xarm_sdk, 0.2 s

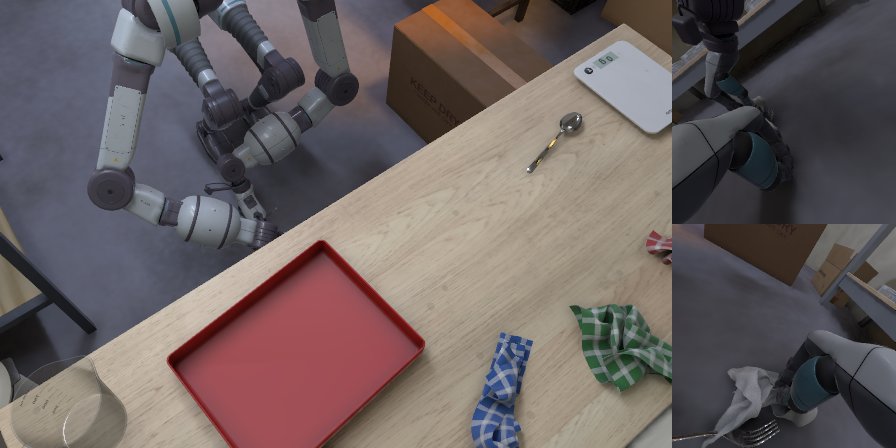R 606 -102 45, 0 0 -100, 34 94 0, 0, tips 20 48 153, 30 65 156, 6 65 152. L 414 -174 20, 0 1 -100, -100 -9 0, 0, tips 23 -49 152, 32 -65 154, 6 -67 154. Base. Camera 1401 -523 1790, -41 29 -87, 58 82 0
right.set_servo_cartesian([606.4, -101.9, 45.2, 179.8, -0.2, 160.2])
right.set_gripper_position(0)
right.move_thumb(20.1, 47.5, 153.3)
right.move_index(30.0, 64.7, 155.5)
right.move_middle(5.8, 64.8, 152.1)
left.set_servo_cartesian([414.3, -173.5, 20.3, -179.9, 0.3, -84.6])
left.set_gripper_position(0)
left.move_thumb(22.9, -48.7, 151.9)
left.move_index(31.6, -64.7, 154.3)
left.move_middle(6.2, -67.0, 153.5)
base.move(0.0, 0.0, 0.0)

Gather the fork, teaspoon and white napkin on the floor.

right.set_servo_cartesian([613.7, -113.2, 48.5, 179.9, 0.0, 158.9])
right.move_thumb(26.0, 82.2, 138.2)
right.move_index(28.2, 38.2, 143.6)
right.move_middle(6.5, 59.2, 149.2)
left.set_servo_cartesian([414.2, -173.5, 20.7, -179.8, 0.3, -84.6])
left.move_thumb(28.7, -65.9, 145.6)
left.move_index(29.2, -48.9, 147.2)
left.move_middle(6.7, -60.4, 149.9)
